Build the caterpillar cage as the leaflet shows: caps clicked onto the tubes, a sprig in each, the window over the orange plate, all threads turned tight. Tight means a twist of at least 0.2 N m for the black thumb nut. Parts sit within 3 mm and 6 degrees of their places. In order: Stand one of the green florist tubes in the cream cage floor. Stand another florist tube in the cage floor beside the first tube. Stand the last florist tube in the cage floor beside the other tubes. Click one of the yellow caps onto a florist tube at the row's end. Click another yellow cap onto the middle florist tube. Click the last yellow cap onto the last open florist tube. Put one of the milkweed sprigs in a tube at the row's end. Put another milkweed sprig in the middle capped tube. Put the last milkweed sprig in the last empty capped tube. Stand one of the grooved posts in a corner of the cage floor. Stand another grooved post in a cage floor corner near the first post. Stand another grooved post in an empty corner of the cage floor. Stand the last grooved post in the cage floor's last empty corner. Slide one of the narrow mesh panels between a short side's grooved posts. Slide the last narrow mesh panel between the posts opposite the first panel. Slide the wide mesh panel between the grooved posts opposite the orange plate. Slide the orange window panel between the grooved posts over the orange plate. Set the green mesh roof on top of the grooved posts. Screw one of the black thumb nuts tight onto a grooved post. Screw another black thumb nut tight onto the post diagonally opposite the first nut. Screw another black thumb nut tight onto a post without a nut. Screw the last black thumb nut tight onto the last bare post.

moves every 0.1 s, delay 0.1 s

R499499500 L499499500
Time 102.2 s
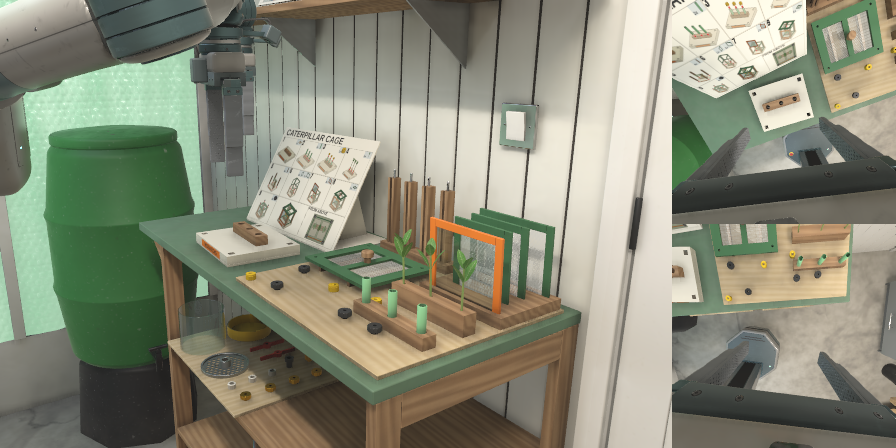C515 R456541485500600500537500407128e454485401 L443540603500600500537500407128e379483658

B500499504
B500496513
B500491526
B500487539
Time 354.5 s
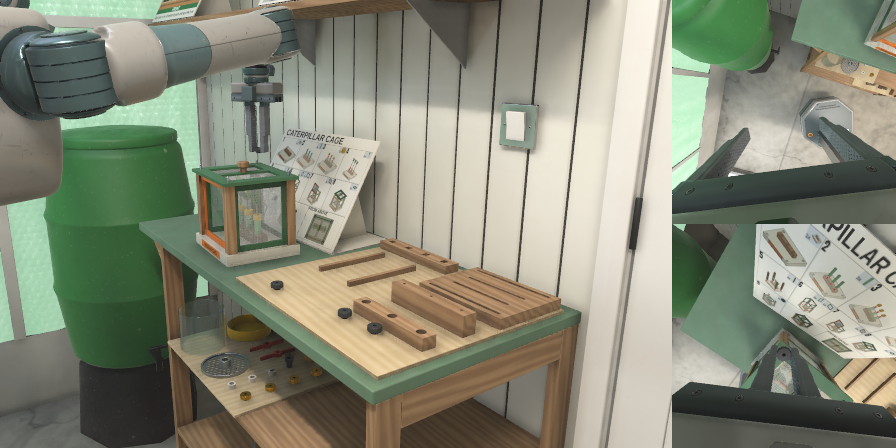C515 R448557638500600500590500455025e468487554 L306532623500600500586500449128e228493606

R497503492
R498504493
R498505494
R499505495
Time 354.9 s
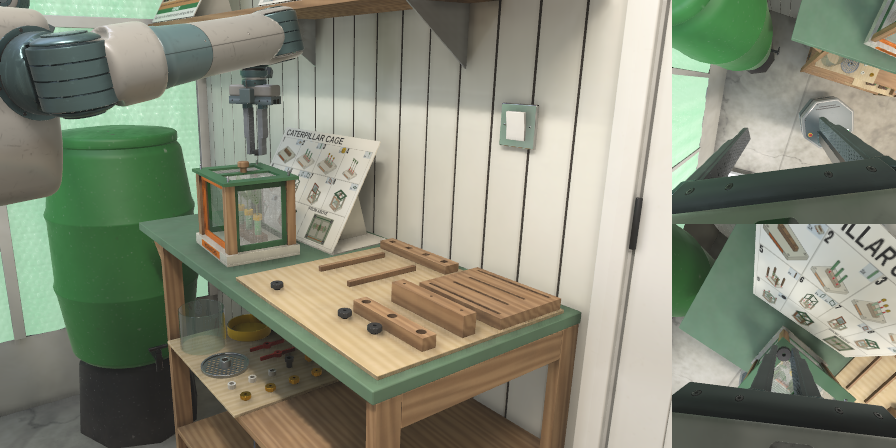C515 R447559636500600500589500455025e470487553 L306532623500600500586500449128e228493606

R499505497
R500504498
R500505498
R500506498
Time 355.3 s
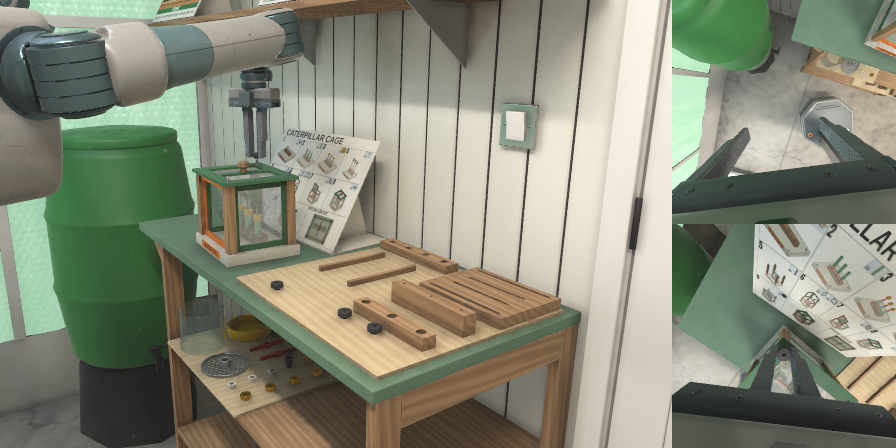C515 R447561636500600500590500455025e470488553 L306532623500600500586500449128e228493606

R500507498
R501506498
hold
hold
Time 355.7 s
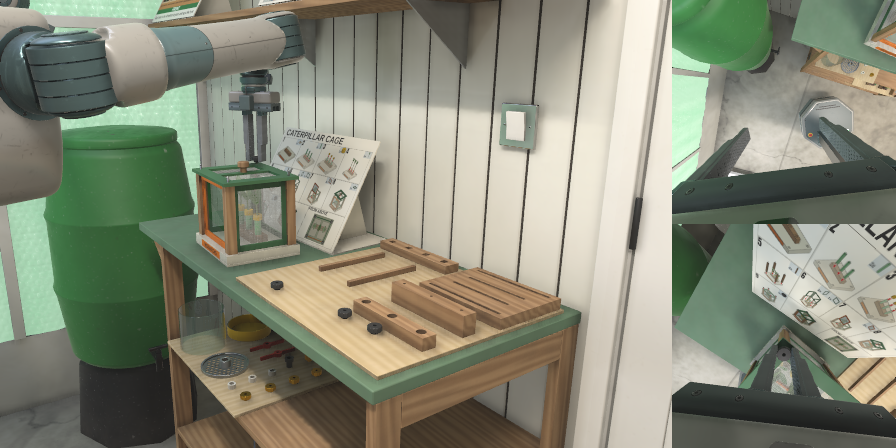C515 R447563636500600500590500455025e470490553 L306532623500600500586500449128e228493606

hold
R500500498500521500500
R500500498500543500500
R500500499500561500500
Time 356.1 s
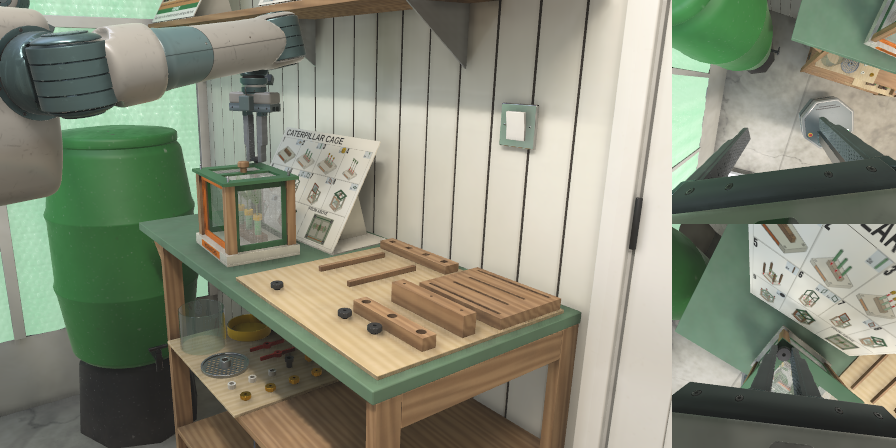C515 R447563636500600500580500441025e470489553 L306532623500600500586500449128e228493606

R500500499500567500500
R500500498500568500500e495495503
R500499498500569500500
R500499498500569500500
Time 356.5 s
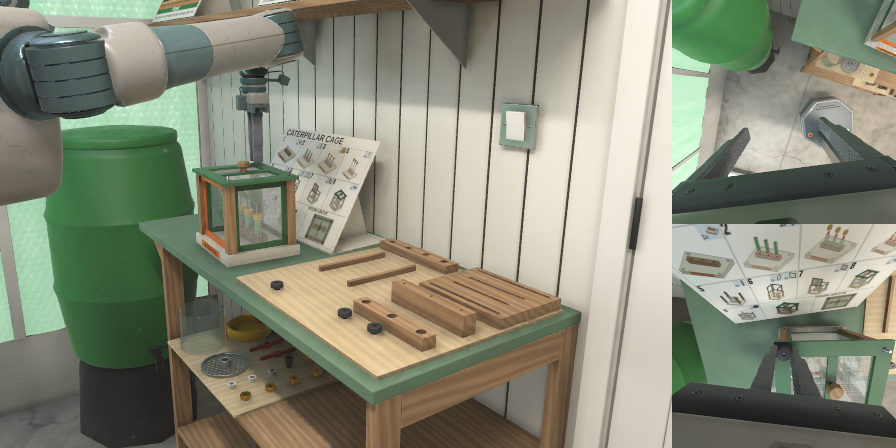C515 R447563636500600500518500402025e469487553 L306532623500600500586500449128e228493606

R501499498500569501500
R501499498500569500500
R501499498500569500500
R500499498500569500500e494493503
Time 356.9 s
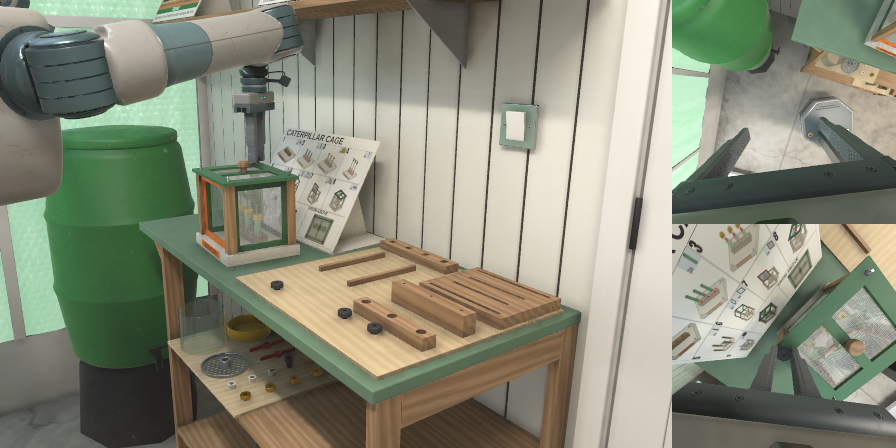C515 R447563636500600500444500417025e469486553 L306532623500600500586500449128e228493606

R500499498500569500500
R500499498500569500500
R500499498500569500500
R500499498500569500500
